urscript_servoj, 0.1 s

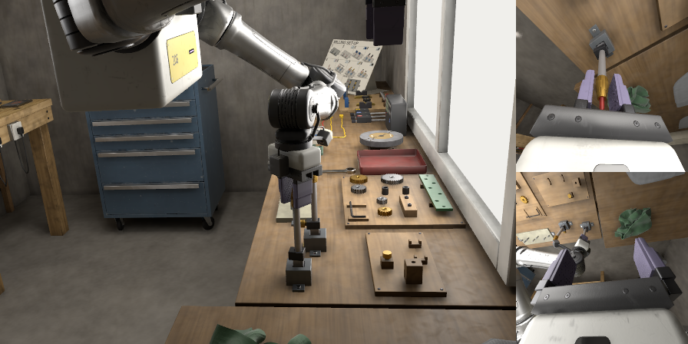R joints 101 41 -84 119 104 -98 80, 424 -146 488, 0 0 -100, 0 -100 0, 94. L joints 52 16 -91 122 53 -99 -32, 280 -14 180, -1 0 -100, 70 -71 0, 26. Torso joints 670. Camera 327 -931 555, -12 94 -33, 99 10 -7
servoj([1.7644, 0.7170, -1.4574, 2.0810, 1.8173, -1.7063, 1.3904]) # right
rq_move(0) # right
servoj([0.9086, 0.2791, -1.5866, 2.1277, 0.9255, -1.7276, -0.5647]) # left
rq_move(185) # left
set_torso([0.670])

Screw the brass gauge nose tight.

servoj([0.9420, 0.2786, -1.6211, 2.1317, 0.9342, -1.6996, -0.6968]) # left
rq_move(226) # left
